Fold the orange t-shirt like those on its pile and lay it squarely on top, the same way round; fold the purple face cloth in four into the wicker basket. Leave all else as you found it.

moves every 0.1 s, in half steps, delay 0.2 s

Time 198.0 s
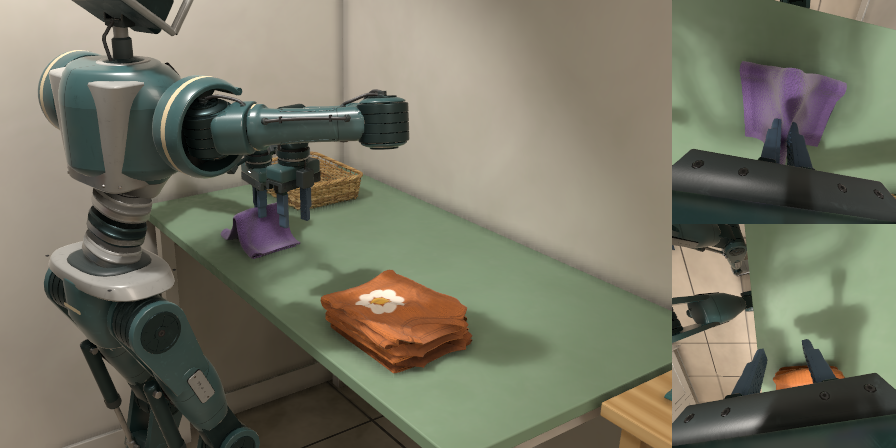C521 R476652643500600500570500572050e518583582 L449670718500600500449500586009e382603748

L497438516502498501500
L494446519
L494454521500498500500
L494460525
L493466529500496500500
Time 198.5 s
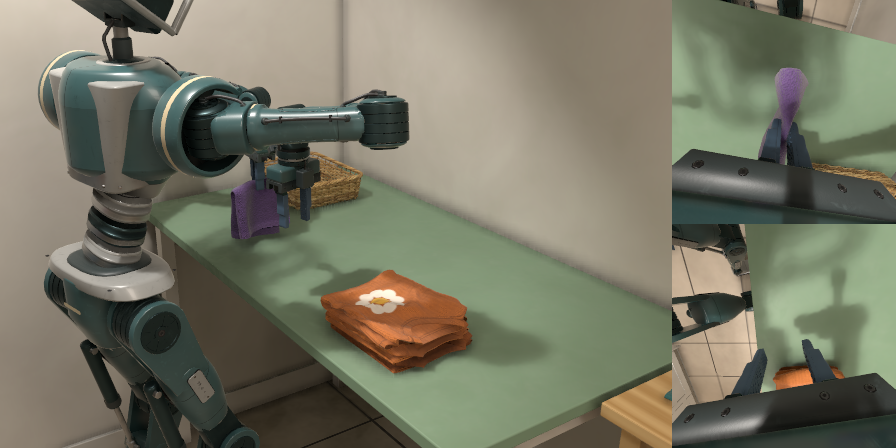C521 R476652642500600500570500572050e518583582 L448656723500600500448499585009e379595750

L490470539502494501500
L488472546502496499500
L488472553502496499500
L487474557504494499500
L488476561505492497500
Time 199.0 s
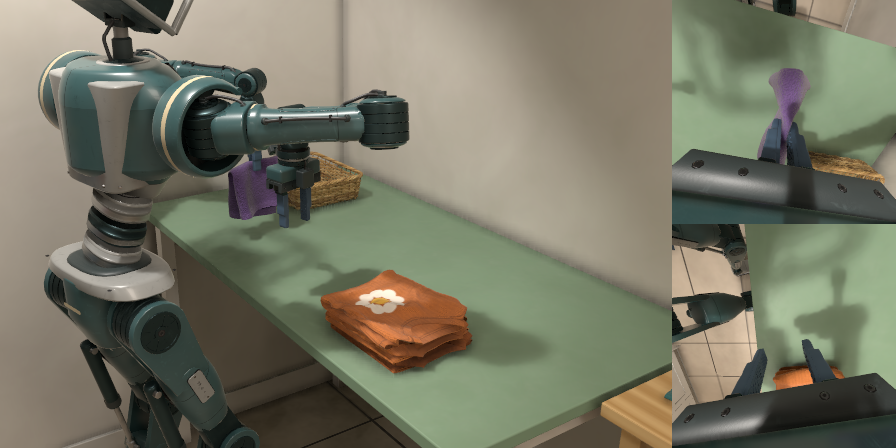C521 R476652643500600500570500572050e518583582 L445648734500600502445499583009e373591752

L486478565505492497500
L484480564506494500500
L484484564506494500500e479486502
L486486565505494497500e479490502
L487488563505494497500e483494501
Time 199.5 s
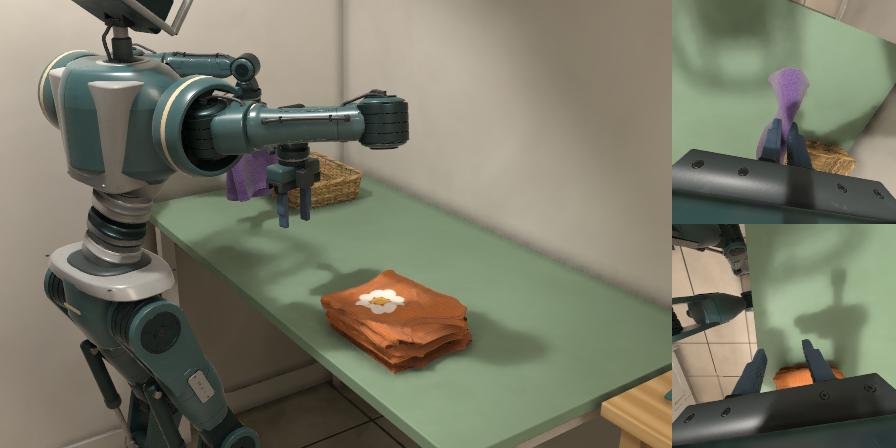C521 R476652642500600500570500572050e518583582 L441642753502600507439496579009e366588753

L488492561505494497500e483496501
L488492559505494497500e487496500
L486494559504494499500e487498500
L486494559504494499500e494498500
L488494559505494497500e494496500
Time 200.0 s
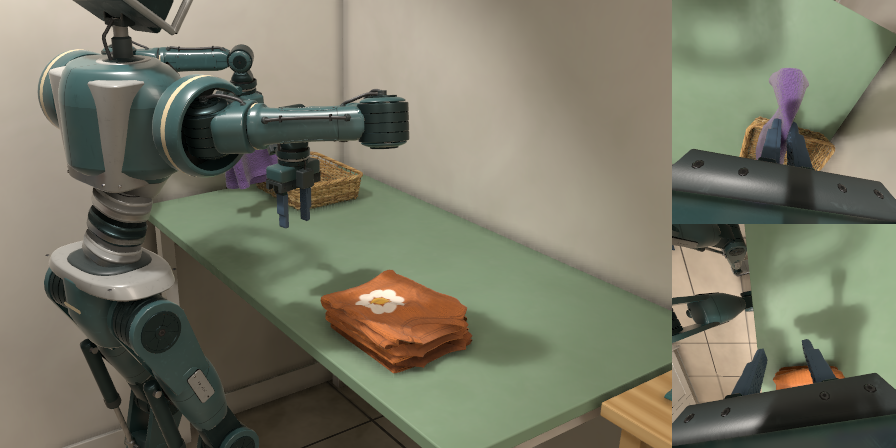C521 R476652642500600500570500572050e518583582 L438639768503599510435494576009e362587753

L488494559505494497500
L488494559505494497500
L488496561507494498500
L488496561506494500500
L489496562504494499500
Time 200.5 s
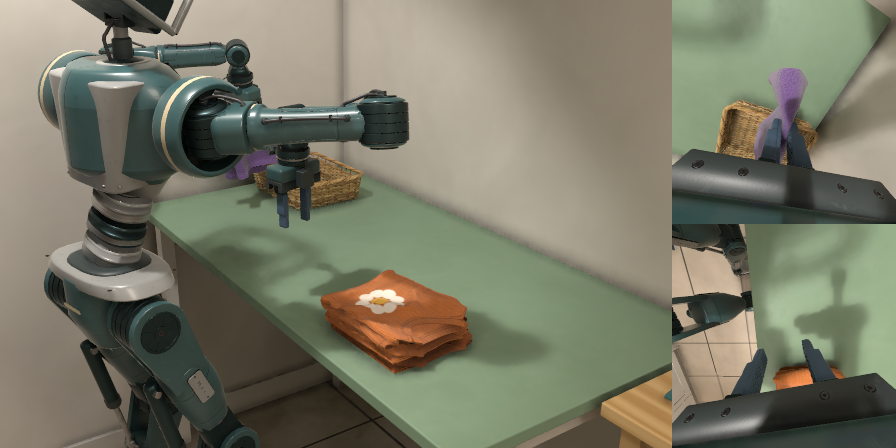C521 R476652643500600500570500572050e518583582 L435638784505599515431492572009e361586753

L489498562505494497500
L488500559505494497500
L493500536504496499500
hold
L500498500
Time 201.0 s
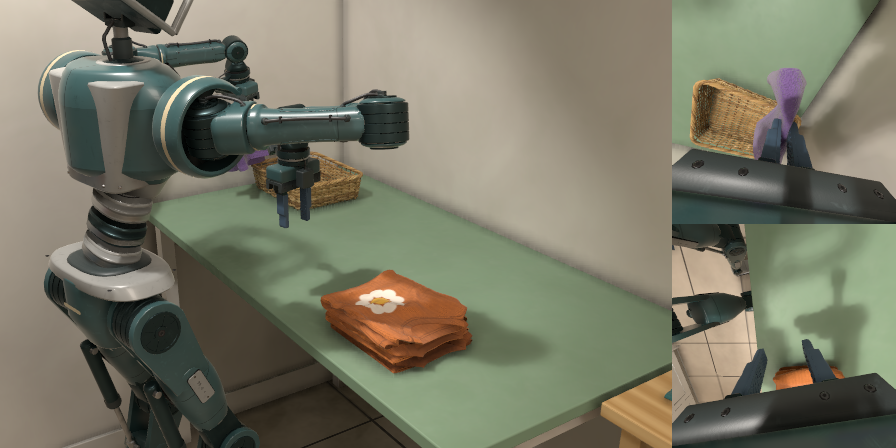C521 R476652643500600500570500572050e518583582 L432638799505598518428491569009e363587753

hold
hold
hold
hold
hold
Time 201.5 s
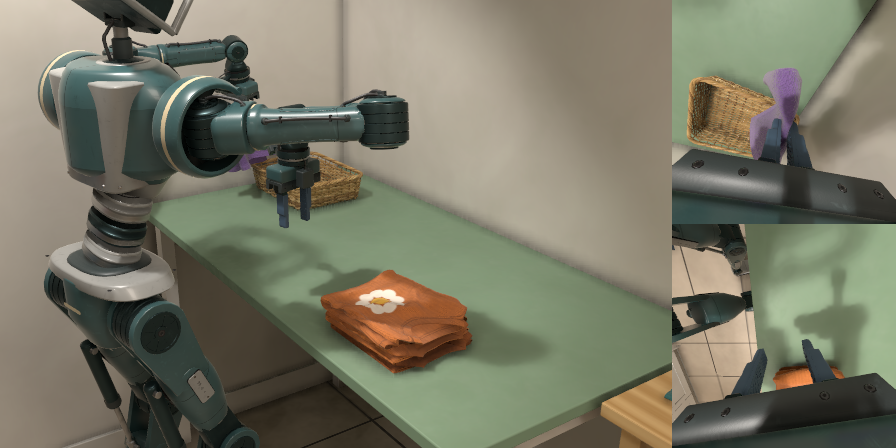C521 R476652643500600500570500572050e518583582 L432637799505598519428490569009e363587753

hold
hold
hold
hold
hold
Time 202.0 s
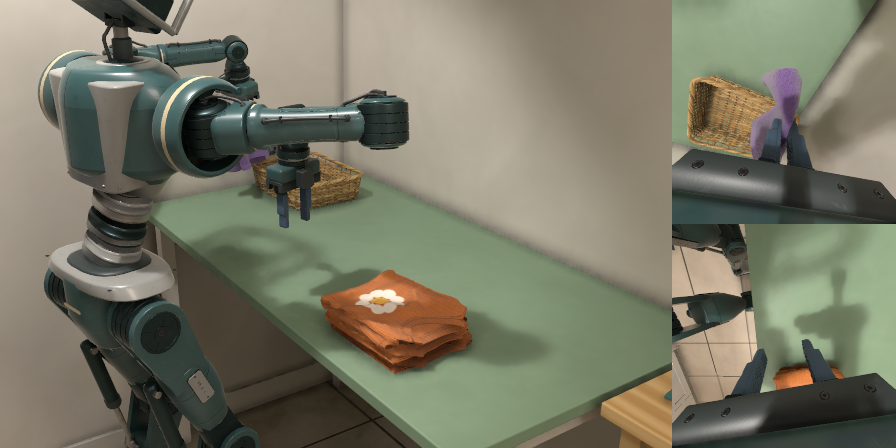C521 R476652643500600500570500572050e518583582 L432637799505598519428490569009e363587753

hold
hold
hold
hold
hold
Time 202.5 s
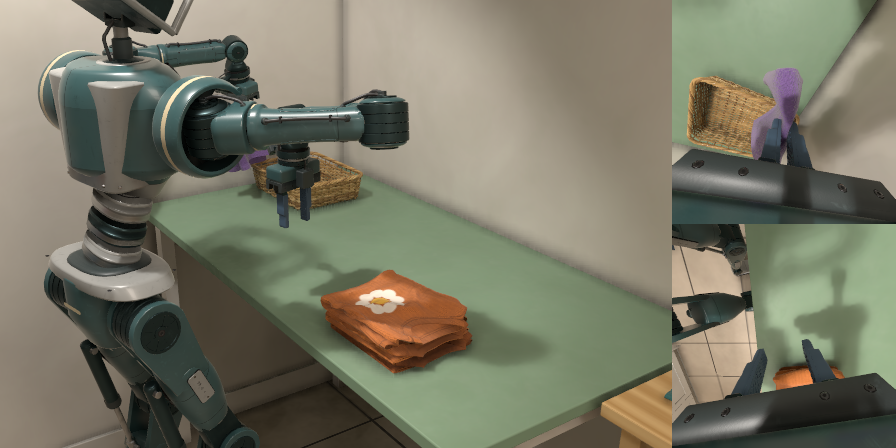C521 R476652643500600500570500572050e518583582 L432637799505598519428490569009e363587753

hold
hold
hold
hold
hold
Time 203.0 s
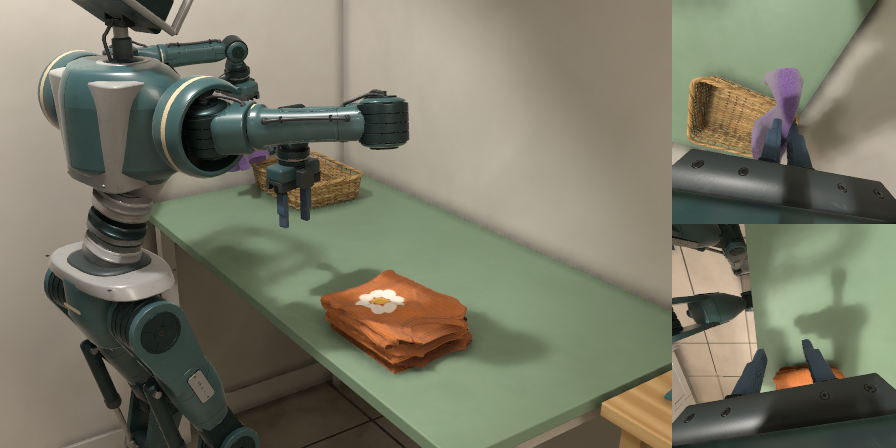C521 R476652643500600500570500572050e518583582 L432637799505598519428490569009e363587753

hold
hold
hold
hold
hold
